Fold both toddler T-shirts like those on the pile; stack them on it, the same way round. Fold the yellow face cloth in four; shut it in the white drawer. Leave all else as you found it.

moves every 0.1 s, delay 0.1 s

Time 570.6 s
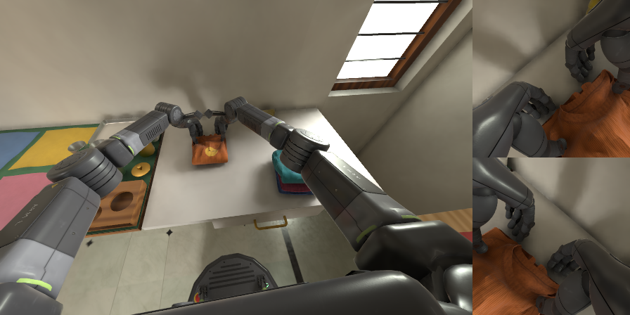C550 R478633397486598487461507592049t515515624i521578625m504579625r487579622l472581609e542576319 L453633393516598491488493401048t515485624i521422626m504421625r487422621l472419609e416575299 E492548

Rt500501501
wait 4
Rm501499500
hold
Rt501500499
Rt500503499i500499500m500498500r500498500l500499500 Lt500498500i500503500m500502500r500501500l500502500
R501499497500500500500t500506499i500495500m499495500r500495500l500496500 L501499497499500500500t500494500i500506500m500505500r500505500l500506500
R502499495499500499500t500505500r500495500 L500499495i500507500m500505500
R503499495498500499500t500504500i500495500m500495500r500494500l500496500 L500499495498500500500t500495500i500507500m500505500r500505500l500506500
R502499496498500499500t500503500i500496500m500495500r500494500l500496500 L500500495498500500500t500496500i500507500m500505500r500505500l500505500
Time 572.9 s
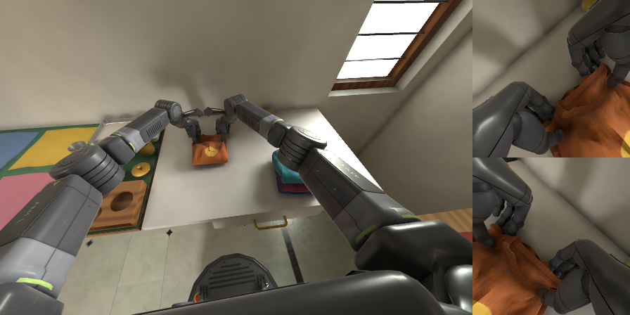C550 R480634394491597476462519591017t515529624i521562625m504559625r487556622l472562609e539574319 L452633389515597480488482402011t516469625i521446626m504440626r487441621l472440609e418574301 E492548

R502499496497500498500t500504500i500495500m500495500r500494500l500494500 L500500496496500501500t499494499i500507498m500507499r500505500l500505500
R502499497496500498500t500505500i500495500m500494500r500495500l500494500 L500500497496500501500t500493499m500507499r500505500l500505500
Rt500505500i500495500m500494500r500495500l500494500 L500499497t500496499m500507499r500505500l500505500
Rt499506500i500494500m500494500l500494500 Lt500497499i499502499m500507499r500505500l500505500
Rt499507500i500494500m500493499l501495500 Lt499496499m500505499r500506500l500505500
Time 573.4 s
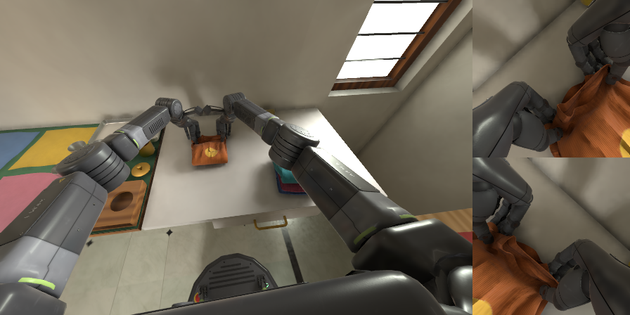C550 R480634393493595471462524589007t515532625i521555626m504553626r487549622l472553610e534571318 L452633388514596474488476404005t516468625i522449626m504447627r487448622l472447609e421573302 E492548

Rt500508499i500493499 Lt501481495i499508497m500505497
Rt500505499m500497499 Lt503466485i498517492m501508494
Rt501520493i499489496m501492496 Lt506454474i497525487m501513492
Rt503536484i498482492m501488493 Lt505455474
Rt506549472i497475486m502484490 Li496526487
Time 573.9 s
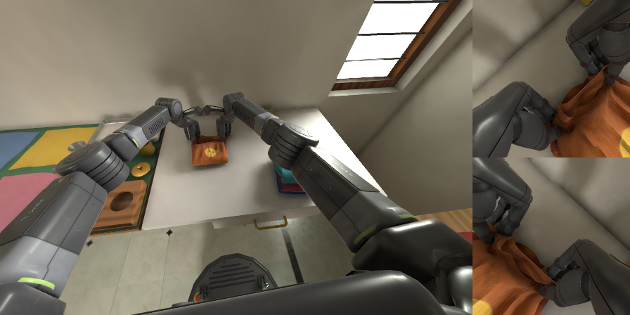C550 R480633393493596471462524589002t515534625i521551626m504551627r487547622l473549610e534571318 L452633388514596474488476404001t517464625i522449626m507448626r487453622l472452609e421573302 E492548

Rt506547473m503484491 L501500499
Ri496475487m503487493 Li496526486
hold
R501499498m502486492 L500499498
R501494497 L501495498i496526486
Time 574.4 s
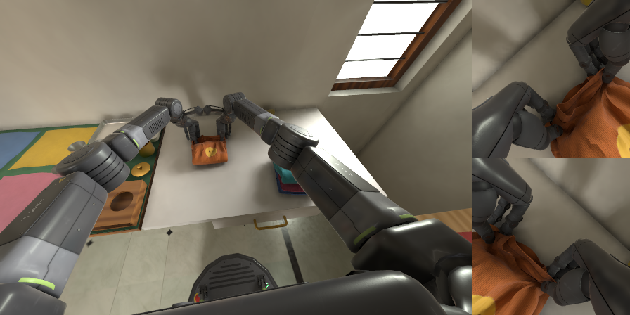C550 R480633393493596471462524589000t516538625i522552626m505549626r487547622l473549610e534571318 L452633388514596475488476404001t517465625i522449626m509448626r487453622l472452609e421573302 E492548

R501489496 L501489497
R501481494e515493505 L501481495
R501475492i496473486 L501475493
R502473490501499501500 L502473491501500500500e484487497
R502473489502499502500 L502474489502501499500
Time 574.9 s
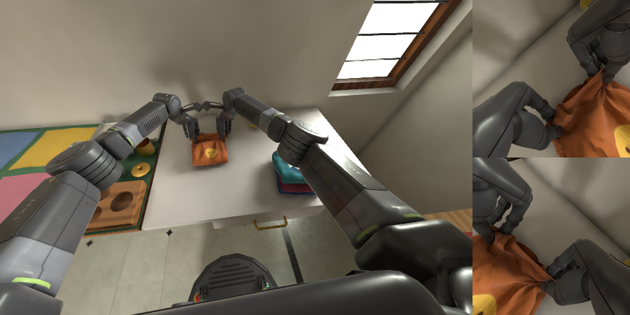C550 R481626391494596472462524589000t516538624i522552626m504548626r487547622l473549610e543569320 L452626386514596475488476404001t517465625i522449626m509448626r487453622l472452609e415569300 E492548

R502474487503499502500 L502474487503501499500
R502475485503499502500 L502475485504501499500
R503476484503499502500 L502475483504501500500
R503476483503500502500 L502476483504501499500
R503477482504499501500 L503477483503501499500
